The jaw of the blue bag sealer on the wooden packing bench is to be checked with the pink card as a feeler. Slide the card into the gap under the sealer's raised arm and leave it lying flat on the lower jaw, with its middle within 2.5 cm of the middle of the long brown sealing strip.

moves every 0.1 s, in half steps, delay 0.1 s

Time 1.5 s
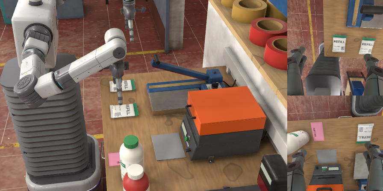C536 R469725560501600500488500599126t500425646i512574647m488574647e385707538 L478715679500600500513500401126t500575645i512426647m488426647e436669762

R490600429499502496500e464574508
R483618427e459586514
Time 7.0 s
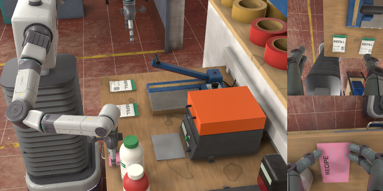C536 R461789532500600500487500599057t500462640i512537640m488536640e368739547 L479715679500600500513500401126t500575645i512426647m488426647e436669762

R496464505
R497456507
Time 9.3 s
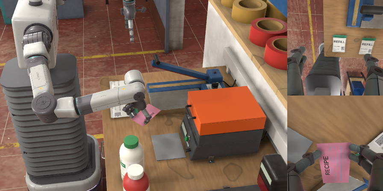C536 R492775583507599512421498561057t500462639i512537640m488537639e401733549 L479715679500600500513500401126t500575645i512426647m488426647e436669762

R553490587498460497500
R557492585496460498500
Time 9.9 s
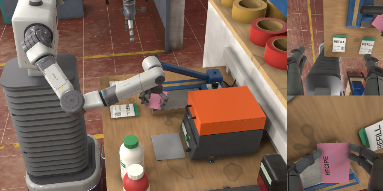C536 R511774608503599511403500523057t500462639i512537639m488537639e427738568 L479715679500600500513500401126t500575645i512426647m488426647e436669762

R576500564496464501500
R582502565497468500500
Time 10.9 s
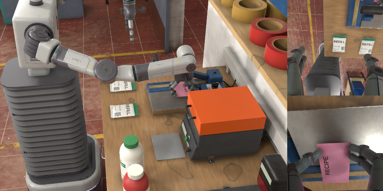C536 R543776630498600509401499487057t500462639i512536639m488536639e452723601 L478715679500600500513500401126t500575645i512426647m488426647e436669762

R497498502499500498500
R496498505
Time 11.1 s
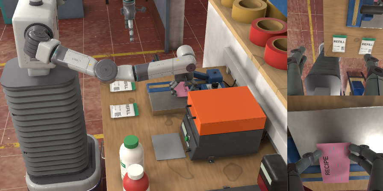C536 R543777630499600509401500487057t500462639i512536639m488536639e452723601 L478715679500600500513500401126t500575645i512426647m488426647e436669762

R494498512
R493500522
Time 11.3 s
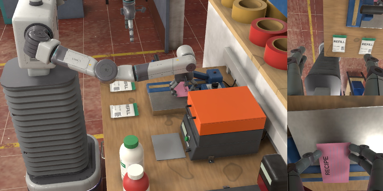C536 R543777630499600508401500487057t500462639i512536639m488536639e452724601 L478715679500600500513500401126t500575645i512426647m488426647e436669762

R490502538
R488506552
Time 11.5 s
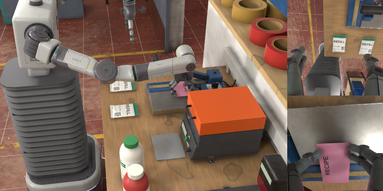C536 R543777633499600509401500487057t500462639i512536639m488536639e452724602 L478715679500600500513500401126t500575645i512426647m488426647e436669762

R485508559
R486508556e501512533
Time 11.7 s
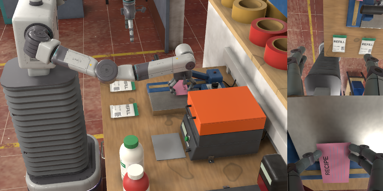C536 R542778638499600508401500487057t500462639i512536639m488536639e452725604 L478715679500600500513500401126t500575645i512426647m488426647e436669762

R490508541500502500500
R492508527
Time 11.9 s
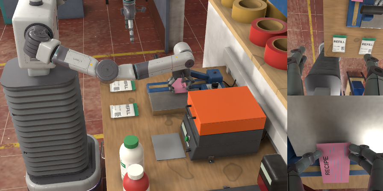C536 R541780643499600508401500487057t500462639i512536639m488536639e452727607 L479715679500600500513500401126t500575645i512426647m488426647e436669762

R494506516
hold
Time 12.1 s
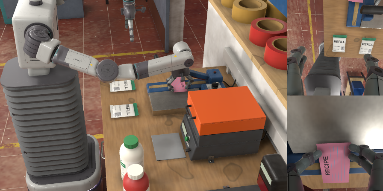C536 R541781646499600508401500488057t500462639i512536639m488536639e452727608 L478715679500600500513500401126t500575645i512426647m488426647e436669762

R496498505
hold
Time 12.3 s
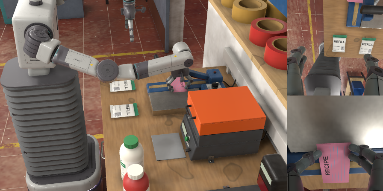C536 R541781646499600508401500488057t500462639i512536639m488536639e452728608 L478715679500600500513500401126t500575645i512426647m488426647e436669762

hold
Rt500502500i500499500m500499500
R496494501t500496503i500505503m500505503
R496492501t500489506i500510506m500512507
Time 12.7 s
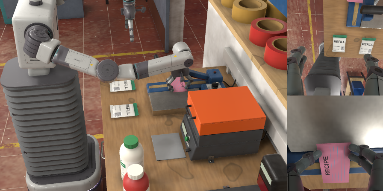C536 R540781646499600508401500488057t500463639i512536639m488536639e452728608 L478715679500600500513500401126t500575645i512426647m488426647e436669762

R496490501t500486506i500513507m500510506
R497492502t500487504m500509504
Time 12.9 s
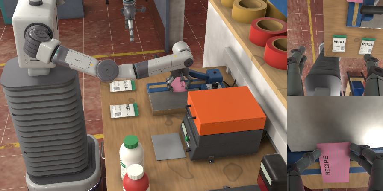C536 R540780646499600509401500488070t500457643i512543643m488544644e452727608 L478715679500600500513500401126t500575645i512426647m488426647e436669762

R497494502t500492502i500507503
R497494502t500498500i500505501
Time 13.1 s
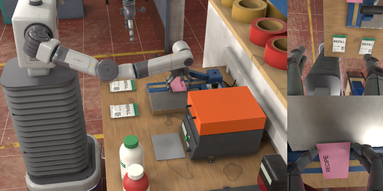C536 R540780646499600508401500488083t500448646i512548646m488549646e452727608 L478715679500600500513500401126t500575645i512426647m488426647e436669762

R497492500t500501500i500504501
R498486494i500503500
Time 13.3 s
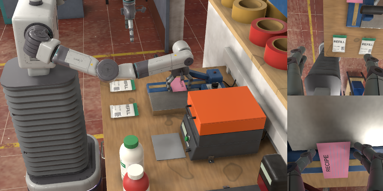C536 R540779646499600508401500488087t500447646i512551647m488550646e452727608 L479715679500600500513500401126t500575645i512426647m488426647e436669762

R499478484i500500499
R501466463i500498499
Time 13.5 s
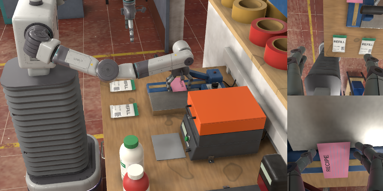C536 R541778645499600508401500488086t500448646i512553647m488550646e452726607 L479715679500600500513500401126t500575645i512426647m488426647e436669762

R504456439
R507452419
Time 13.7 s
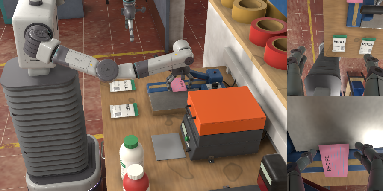C536 R541775641499600508401500488086t500448646i512551647m488550646e452725604 L478715679500600500513500401126t500575645i512426647m488426647e436669762

R507456412
R506462428
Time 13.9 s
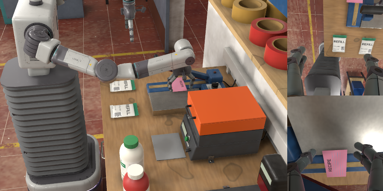C536 R542770632499600509401500488085t500448646i512551646m488550646e452722599 L478715679500600500513500401126t500575645i512426647m488426647e436669762

R503474452
R500484476
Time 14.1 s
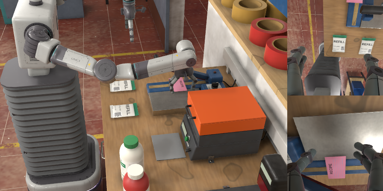C536 R543767625499600509401500488085t500448646i512550646m488550646e452720597 L478715679500600500513500401126t500575645i512426647m488426647e436669762

hold
hold
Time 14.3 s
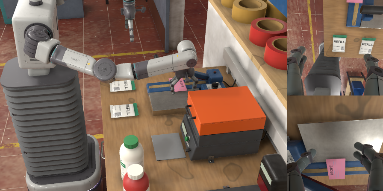C536 R544766623499600509401500488085t500448646i512550646m488550646e452720597 L478715679500600500513500401126t500575645i512426647m488426647e436669762

hold
hold
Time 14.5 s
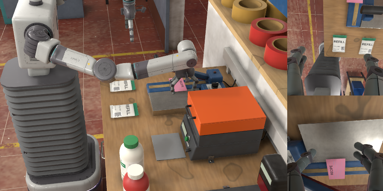C536 R544766623499600509401500488085t500448646i512550646m488550646e452720597 L478715679500600500513500401126t500575645i512426647m488426647e436669762

hold
R494496502
hold
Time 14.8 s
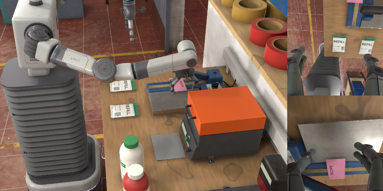C536 R543766623499600509401500488085t500448646i512550646m488550646e452720597 L478715679500600500513500401126t500575645i512426647m488426647e436669762

hold
R496498501
hold
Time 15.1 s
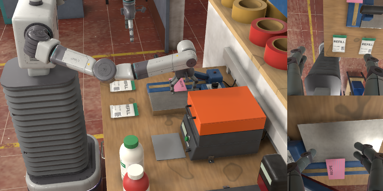C536 R543766623499600509401500488085t500448646i512550646m488550646e452720597 L478715679500600500513500401126t500575645i512426647m488426647e436669762

hold
hold
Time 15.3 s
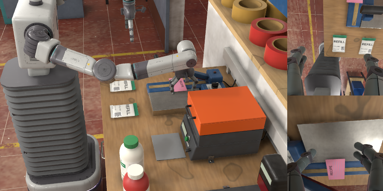C536 R543767623499600509401500488085t500448646i512550646m488550646e452720597 L478715679500600500513500401126t500575645i512426647m488426647e436669762

hold
hold
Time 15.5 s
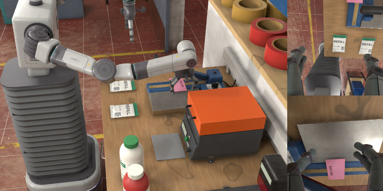C536 R543767623499600509401500488085t500448646i512550646m488550646e452720597 L478715679500600500513500401126t500575645i512426647m488426647e436669762

hold
hold
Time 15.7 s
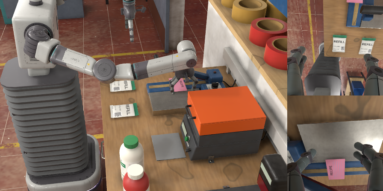C536 R543766623499600509401500488085t500448646i512550646m488550646e452720597 L478715679500600500513500401126t500575645i512426647m488426647e436669762

hold
hold
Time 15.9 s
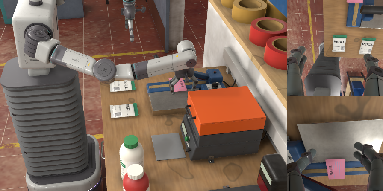C536 R543766623499600509401500488085t500448646i512550646m488550646e452720597 L478715679500600500513500401126t500575645i512426647m488426647e436669762

done
